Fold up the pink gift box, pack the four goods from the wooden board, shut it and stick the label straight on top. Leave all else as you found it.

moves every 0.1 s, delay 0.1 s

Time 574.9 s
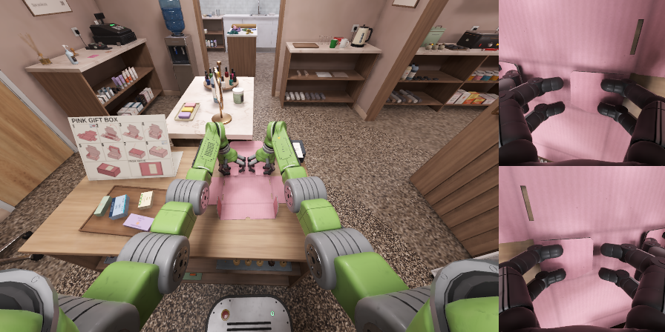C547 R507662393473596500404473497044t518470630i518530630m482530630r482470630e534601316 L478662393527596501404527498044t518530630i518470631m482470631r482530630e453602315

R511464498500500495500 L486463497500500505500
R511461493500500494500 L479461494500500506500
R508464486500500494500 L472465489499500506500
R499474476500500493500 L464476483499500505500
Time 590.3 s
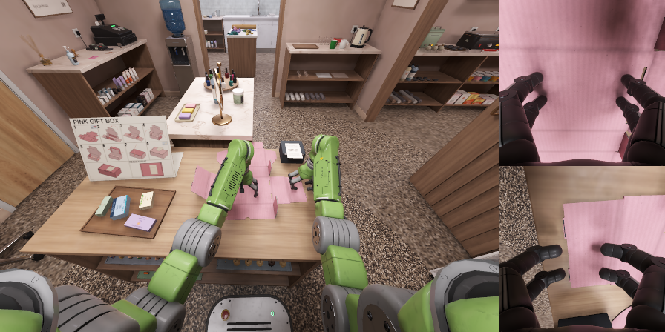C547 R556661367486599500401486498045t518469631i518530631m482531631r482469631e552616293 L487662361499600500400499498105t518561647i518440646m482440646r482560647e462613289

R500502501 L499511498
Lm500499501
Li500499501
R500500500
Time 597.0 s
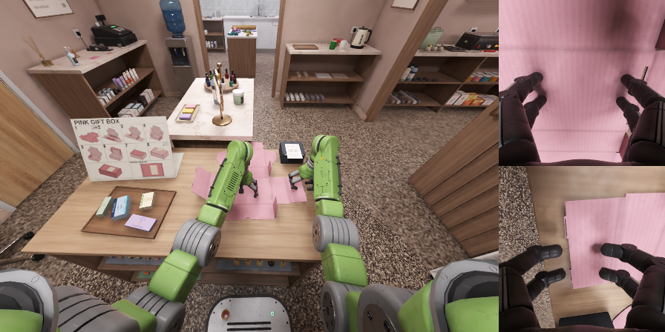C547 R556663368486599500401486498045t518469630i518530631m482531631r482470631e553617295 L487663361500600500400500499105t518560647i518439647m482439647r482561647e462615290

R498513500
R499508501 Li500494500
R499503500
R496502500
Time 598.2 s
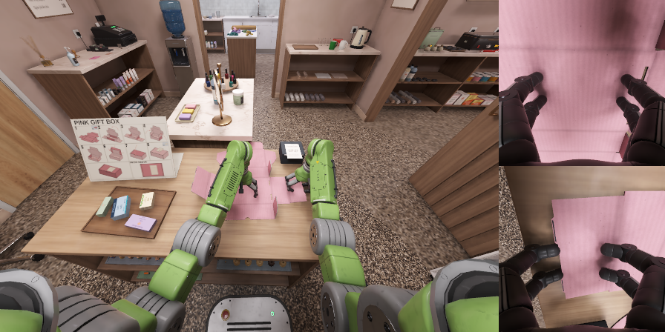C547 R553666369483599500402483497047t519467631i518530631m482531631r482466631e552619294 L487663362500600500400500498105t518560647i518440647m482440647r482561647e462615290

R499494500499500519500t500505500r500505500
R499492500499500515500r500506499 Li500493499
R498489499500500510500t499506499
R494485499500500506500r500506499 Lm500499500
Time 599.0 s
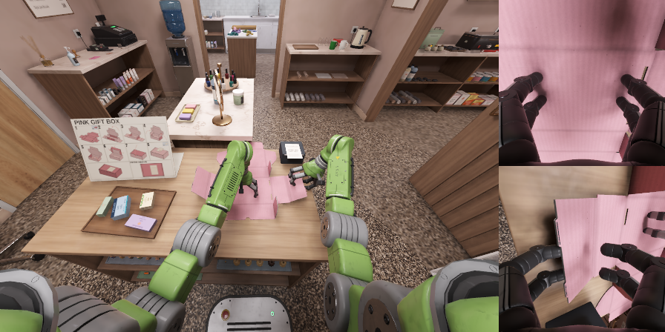C547 R551656368455589499411455498042t518472631i518530631m482531631r482472631e559615296 L487663361500600500400500499105t518560647i518439646m482439647r482561647e462615290

R481474499t500497500
R478472500
R476472500r500500499
R472473499r500500501
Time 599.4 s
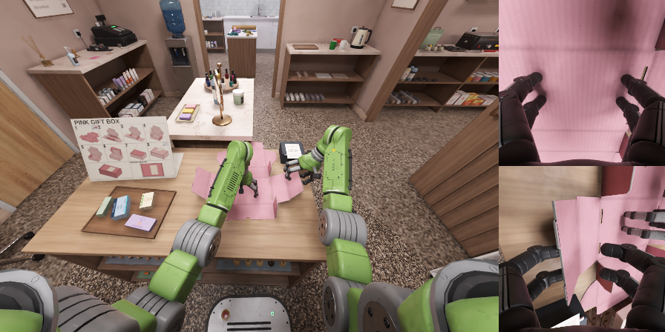C547 R543645368455589500411455498045t518470631i518530631m482531631r482471630e555611296 L487663361500600501400500499106t518560647i518439646m482439646r482561647e462615290

R469476499r500500501 Li500494500
R471482500
R475489500r500501499 Lm500501500
R478492500 Lt500501500r500501500
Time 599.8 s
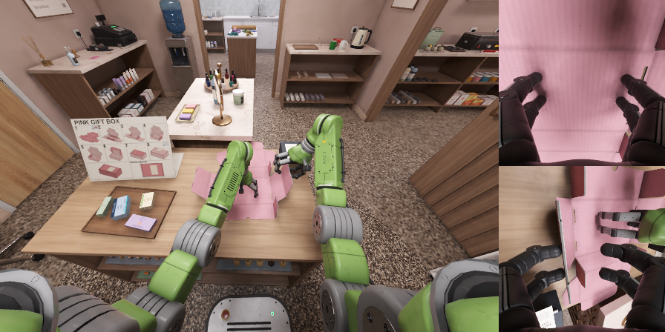C547 R531634368455589499411455498045t518469631i518530631m482531631r482469631e551606297 L487663361500600501400500498106t518560647i518439646m482439647r482560647e462615290

R478494500
R476499499
R475505499
R477509500
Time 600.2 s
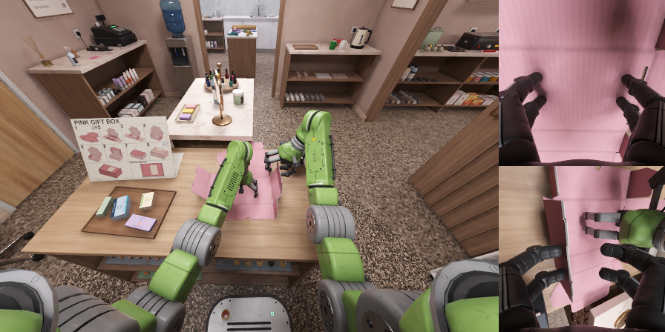C547 R520632368455589499411455498045t518469631i518530631m482531631r482470630e546607298 L487663361500600500400500498106t518561647i518439647m482439646r482561647e462615290

R484510500500500500500
R510509500500500497500
R537508501500500492500r500500501
R548502502500500489500
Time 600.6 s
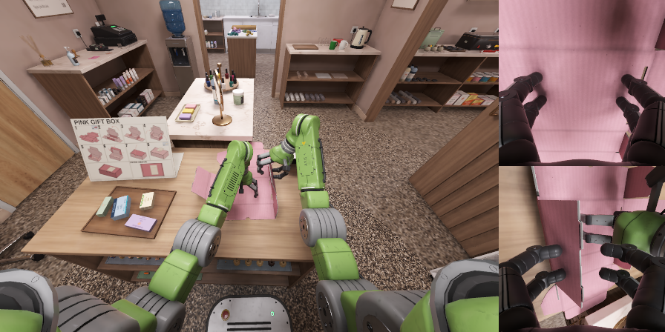C547 R516636367457590499410457498045t518469631i518530631m482531631r482470630e544610298 L488663361500600500400500498107t518561647i518439647m482439646r482560647e463615290

R546495502501500487500 Lm500500501
R536481501501500485500
R525472500500500485500
R513479500500500490500
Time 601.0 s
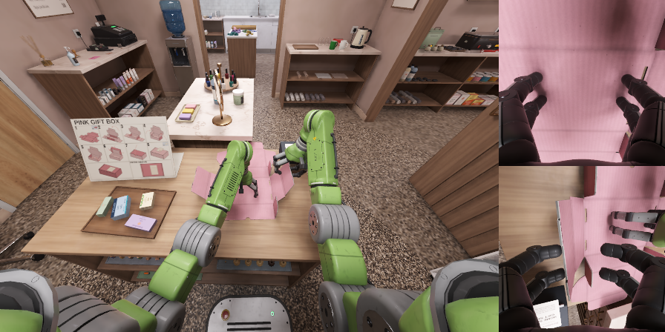C547 R535633368474597500404474498045t518469630i518530631m482531631r482470631e547601296 L487663361500600500400500499106t518561647i518439647m482439647r482561647e462615290

R505492501500500495500 Li500495499
R501499501
hold
Rr500499500
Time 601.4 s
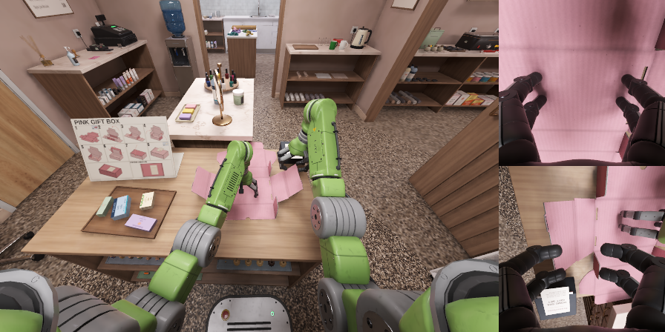C547 R539628368483599500401483498045t518469630i518530631m482531631r482470631e547595297 L487663361500600501400500498108t518561647i518437647m482439647r482561646e462615290

Rt500496505i500505505m500505505r500494505 Li500503500
Rt500486513i500519514m500518514r500481514 Lt500499500i500505500m500499500
Rt500470516i500534516m500533516r500467516
Rt500466511i500536510m500536510r500464510
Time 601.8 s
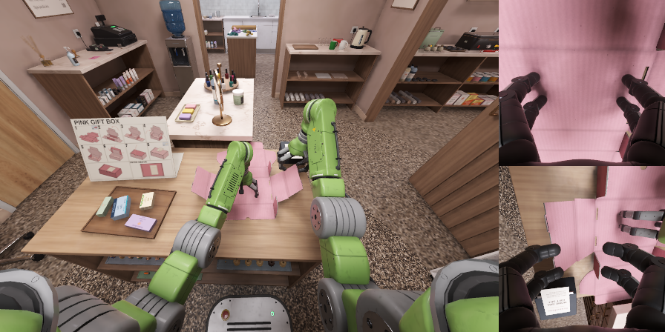C547 R539628368483599500401483498057t518464637i518537637m482537637r482463637e546595297 L487663361500600502400500498109t518562646i518436646m482440646r482561646e462615289

Rt500474503 Li500503502
Rt500486499i500511499m500511499r500489499 Li500504502m500499501r500500501
Lt500498501
Ri500501500 Li500505502
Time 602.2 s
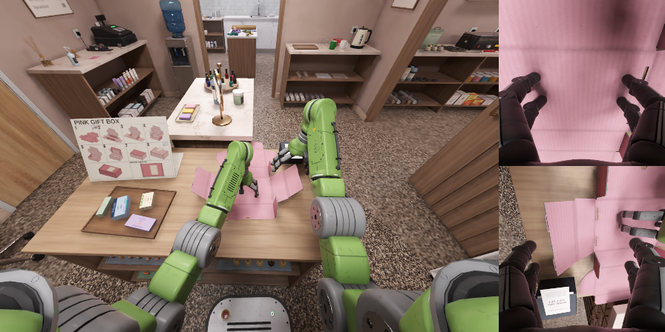C547 R539628368483599500401483498126t518429647i518573647m482573647r482427647e546594296 L487663361500600501400500498109t518561646i518437646m482440646r482561646e462615290

Rt501505500i500497500m500497500r500502500 Lt500499500m500498501
R496501499t501512500i500491500m500491500r500508500 Li500505501
R491503497501500499500t500512500i500488500m500488500r500512500 Li500506501r500499500
R486505494502500498500t500509500i500489500m500489500r500511500e493506491 Lt500501500
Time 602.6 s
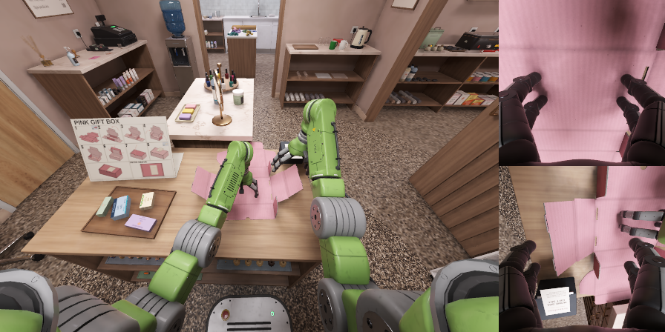C547 R538628368483599500401483498121t519432647i518570647m482570647r482430647e546595296 L487663361500600501400500498107t518560647i518437647m482440647r482562647e462615290

R482506492502500498500t500506500i500489500m500489500r500510500e491506488 Li500506501m500497500
R478506490503500497500t500504500i500489500m500489500r500511500e489508485 Li500506501
R476508487504500496500t500504500i500489500m500489500r500511500 Li500507501
R477509484504501496500t500505500i500489500m500489500r500510500 Lm500496500r500498500
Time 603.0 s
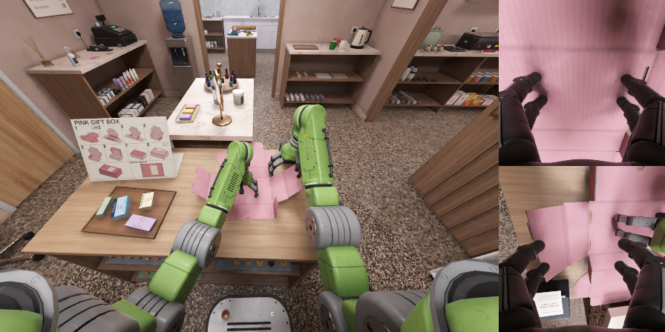C547 R531630364487599504401487497096t519443647i518555647m482555647r482444647e542598291 L488663361500600501400500498107t518560647i518438646m482440647r482562647e462615290

R481510481504501496500t500507500i500488500m500489500r500511500
R488510476504500496500t500508500i500489500m500489500r500511500
R494510473503500496500t500509500i500495500m500495500r500504500 Li500507502m500496500
R499511473503500497500t500509500i500496500m500496500r500505500 Lt500502500r500498500
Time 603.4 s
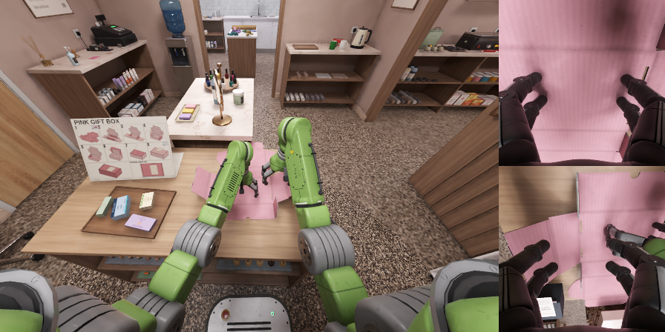C547 R523634356493599511400493497075t519451647i518542647m482542647r482457647e538605281 L488663361500600501400500498106t518560647i518438646m482440647r482561646e462615290

R501512475503500497500t500509500 Lm500495500
R502512477502500497500t500501500i500493499m500493499r500507499
R503513481501500497500t500508499i500482497m500482497r500519497 Li500508502
R503514487501500498500t500503500i500497500m500497500r500503500
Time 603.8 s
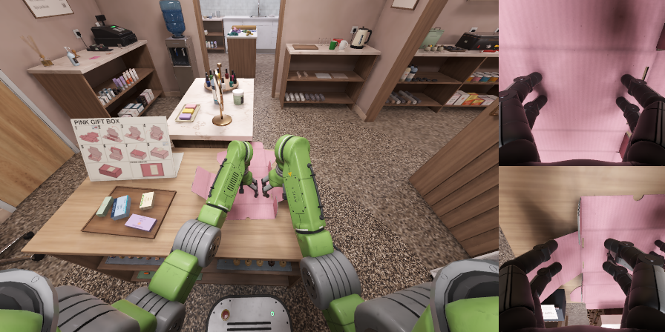C547 R523639345498599517400498497061t519460647i518537647m482538647r482462647e539612268 L488663362500600501400500498107t518561647i518438647m482440647r482560646e462615290

R502515493t500502500i500505501m500505501r500495501 Lm500495500
R500515497r500490501 Lr500499501
R500515499
R500513500 Li500509501m500494499
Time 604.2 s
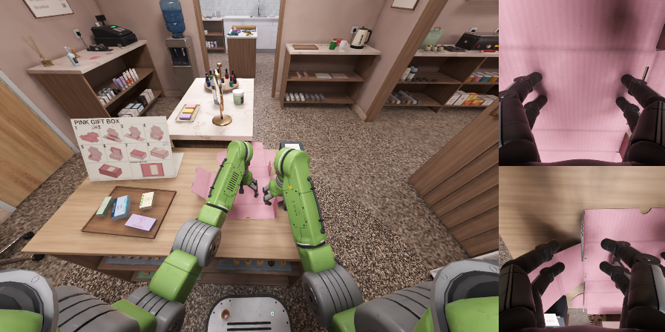C547 R524645341500598518400500497056t519463647i518535647m482535647r482464647e540617263 L488663362500600501400500498107t518561647i518438647m482440647r482560646e462615290

R500511500
R500508501i500501500 Lt500500499
R500505501 Lt500499499
Lt500499500i500509502
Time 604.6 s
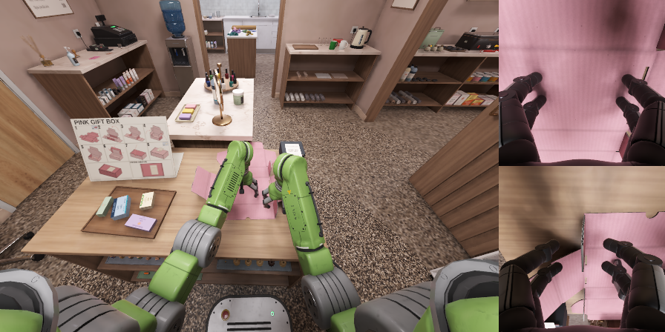C547 R524650341500598518400500497058t519463647i518537647m482537647r482462647e540620262 L488663362500600501400500498107t518562647i518439646m482437647r482561647e462615290

R500501500 Lm500502500r500499500
Lm500504501
hold
Li500509503m500504501r500498501
Lm500505500
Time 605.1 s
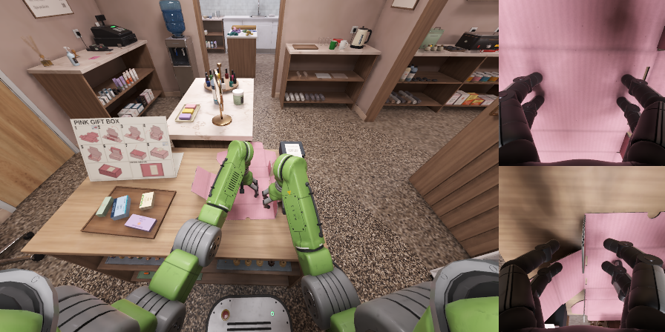C547 R524650341500598518400500497059t519463647i518537647m482537647r482462647e540621262 L488663361500600500400500498106t518561646i518439646m482436646r482562646e462615290

R499500500
Lm500505500
Lm500503501
Li500509503r500498501
hold
Lm500501501
Rt500516500i500490501m500499500r500502500
Ri500488499
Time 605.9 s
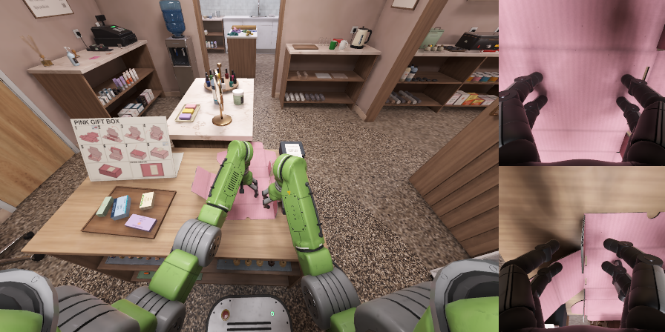C547 R524650341500598518400500497059t519463647i518537647m482537647r482462647e540621262 L488663362500600501400500498106t518561647i518439647m482440647r482561647e462615290

Rt500516500i500488499 Lr500498501
Rt500516498i500488499
Rt500517497i500490499 Lm500501500
R499500501t500517496i500490499 Lm500500499r500497500
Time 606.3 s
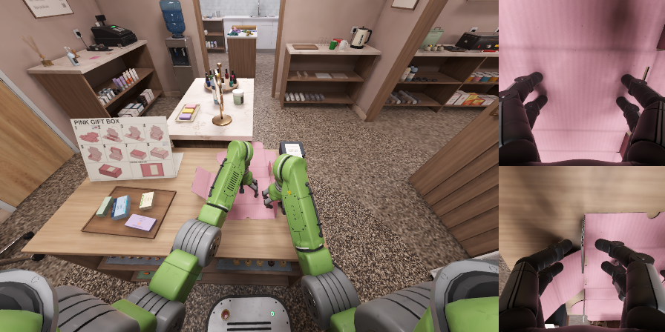C547 R524650341500598518400500497026t519483647i518524646m482536647r482464647e540621262 L488663362500600501400500498106t518561647i518439647m482440647r482561647e462615290

Ri500490498 Lm500500499
Ri500490498 Li500509502m500499500
Ri500490498
Rt500503499i500489497
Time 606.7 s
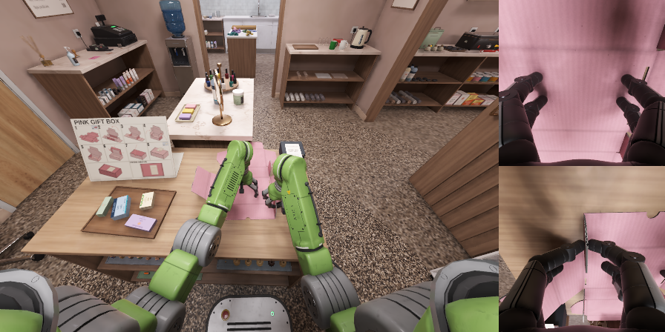C547 R524650341500598517400500497000t519498643i518514645m482536647r482464647e540621262 L488663361501600500400501498106t518561647i518439647m482440646r482561646e462615290

hold
Rt500505499 Li500509502r500497501
hold
R499498504t499506498
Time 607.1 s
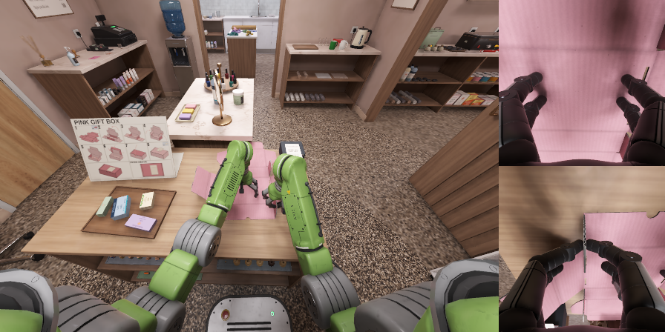C547 R524650341500598518400500497000t519497645i518512646m482536647r482464647e540621262 L488663362500600500400500498106t518561647i518439647m482439647r482561646e462615290

R497494511t499507497
R497491517
R498492520
R499494521
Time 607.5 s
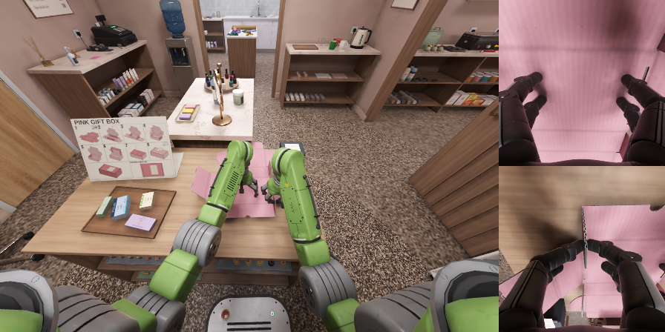C547 R523647346500599517400500497000t518498645i518512646m482536647r482464647e539619267 L488663362500600501400500498106t518561647i518439647m482439647r482561646e462615290

R499496522501501500500 Lr500497502
R500498522
R500501522
R499504522 Li500510502r500497501
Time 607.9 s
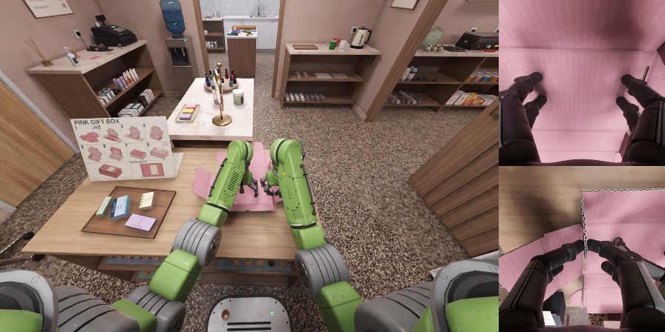C547 R522646355500599517400500498000t518498645i518512646m482536647r482464647e537617275 L488663362500600501400500498106t518561647i518439647m482439647r482561647e462615290

R499506521
R500508520
R500511519 Lr500497500
R499513517 Lm500499500
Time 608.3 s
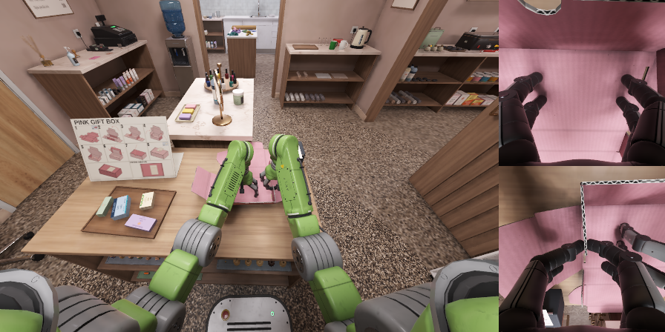C547 R522649363500599517400500498000t518498645i518512646m482536647r482464647e537617282 L488663362500600501400500498106t518561647i518439647m482439647r482561647e462615290

R499515515
R499512507 L497512493
R500506494 L497511486
R500502484 L498511479
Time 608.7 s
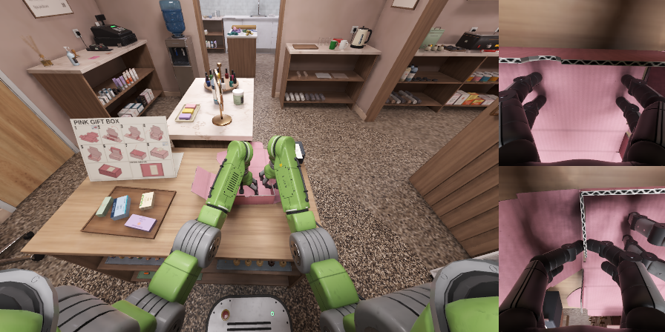C547 R522654367500598517400500498000t518498645i518512646m482536647r482464647e536618286 L487663360500600501400500498107t518561647i518438646m482439647r482560647e462615289

R499502478 L498511475
R499502478 L498511474m500501500
R499502479 L498511475
R499503484 L498511481
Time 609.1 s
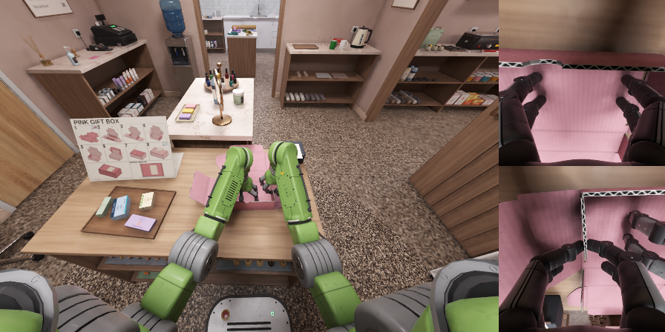C547 R522654360500598518400500498000t517498645i518512646m482536647r482464647e537621279 L487663352500600501400500497106t518561647i518439646m482439647r482560647e461618283

L498511489r500498501
R500503497
Li500510502
hold
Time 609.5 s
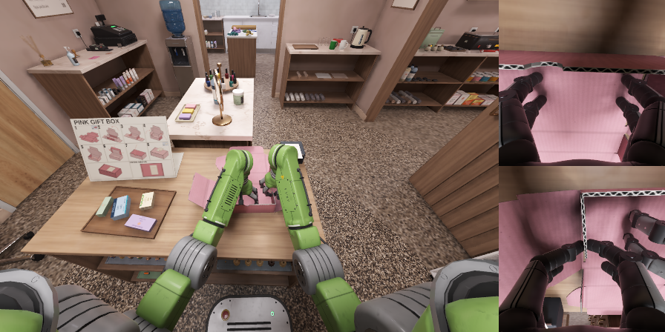C547 R522654357500598518400500498000t517498645i518512646m482536647r482464647e537621276 L487663350500600501400500497106t518561647i518439646m482439647r482560647e460618280

Rt500487501i500507500
Rt500489500i500506499
Rt500490499i500506499
Rt500485501i500509500
